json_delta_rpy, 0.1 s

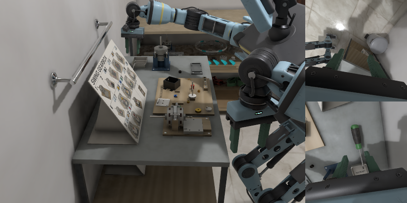R 550 -605 139, 9 8 -99, 93 -37 5, 44. L 436 346 232, -1 1 -100, 100 0 -1, 64. Base. Camera 795 879 721, -19 -84 -51, -97 24 -3

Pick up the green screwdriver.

{"right": {"position": {"x": 3.1, "y": -2.0, "z": -12.1}, "rotation": {"roll": 0.3, "pitch": 0.5, "yaw": -0.1}}}
